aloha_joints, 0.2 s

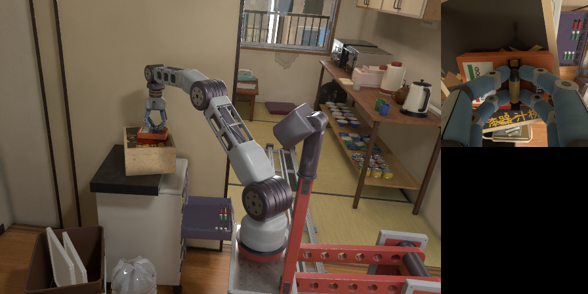R joints 46 47 50 0 83 129, 817 -513 853, 0 0 -100, -100 -8 0, 9, tips 18 -12 146, 18 13 146, -18 12 146, -18 -13 146. Torso joints 168. Base. Camera 428 1014 1469, 5 -91 -41, -99 -8 7
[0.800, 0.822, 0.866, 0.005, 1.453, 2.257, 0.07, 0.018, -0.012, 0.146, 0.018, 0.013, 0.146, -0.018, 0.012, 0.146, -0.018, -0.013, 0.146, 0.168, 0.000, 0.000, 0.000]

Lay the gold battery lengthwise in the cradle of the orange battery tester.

[0.801, 0.824, 0.862, 0.005, 1.454, 2.257, 0.00, 0.018, -0.009, 0.145, 0.018, 0.007, 0.144, -0.018, 0.006, 0.144, -0.018, -0.008, 0.144, 0.168, 0.000, 0.000, 0.000]
